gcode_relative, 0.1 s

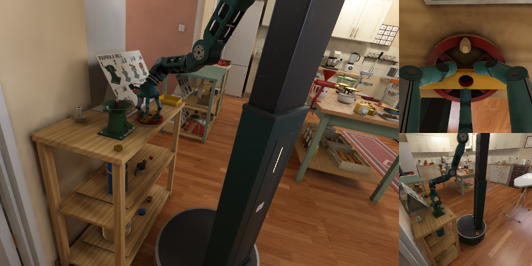R 453 113 26, 0 0 -100, 9 -100 0, 36, tips 0 -23 150, 19 11 150, -29 17 153. Base. Camera -400 632 438, 62 -66 -43, -67 -73 15

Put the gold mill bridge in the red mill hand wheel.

G91 G1 X0.0 Y0.0 Z0.0 A0.0 B0.0 C0.0 S35.1
M100 (thumb) 0.0 -5.6 1.6
M100 (index) 6.6 4.1 2.5
M100 (middle) -7.5 4.5 2.5
